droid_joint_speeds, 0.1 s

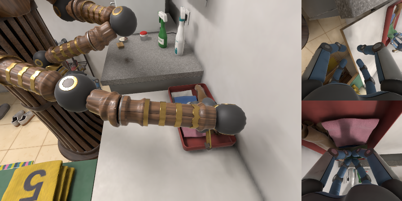R joints 6 81 -77 22 114 -91 -141, 870 -16 894, -24 60 -76, -84 27 47, 9, tips 0 -15 177, 14 -1 176, -2 14 176, -12 2 176. L joints -13 93 -115 145 60 -115 30, 345 -54 885, 67 6 -74, 46 75 47, 53, tips 0 37 179, 37 0 179, 0 -36 179, -37 0 179. Torso joints 243. Base. Camera 834 -444 1419, -26 62 -74, 94 33 -5

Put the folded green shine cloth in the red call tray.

[-0.01, 0.00, -0.01, -0.06, -0.05, 0.02, -0.08, 1.00, 0.000, 0.000, 0.000, 0.000, 0.000, 0.000, 0.000, 0.000, 0.000, 0.000, 0.000, 0.000, 0.00, 0.00, 0.00, 0.01, 0.00, 0.00, 0.00, 0.73, 0.000, 0.000, 0.000, 0.000, 0.000, 0.000, 0.000, 0.000, 0.000, 0.000, 0.000, 0.000, 0.000, 0.000, 0.000, 0.00]
